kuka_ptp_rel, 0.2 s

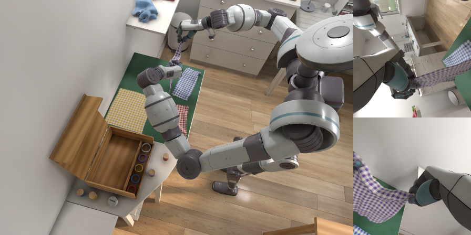R joints 40 67 -21 130 38 -67 47, 644 -331 315, 29 2 -96, 96 3 29, 0, tips 20 53 154, 30 67 156, 5 61 154. L joints 63 19 -40 94 109 -81 -130, 636 -134 312, 24 -87 -44, 96 29 -4, 0, tips 18 -47 154, 30 -60 154, 5 -62 155. Torso joints 521. Base. Camera 440 741 1328, 7 -49 -87, -95 -29 9

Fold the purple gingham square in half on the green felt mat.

R: PTP_REL {A1 -0.72, A2 0.37, A3 0.22, A4 -0.05, A5 -0.49, A6 0.80, A7 0.13}
L: PTP_REL {A1 -0.07, A2 -0.26, A3 -0.16, A4 -0.29, A5 -0.22, A6 0.09, A7 -0.21}
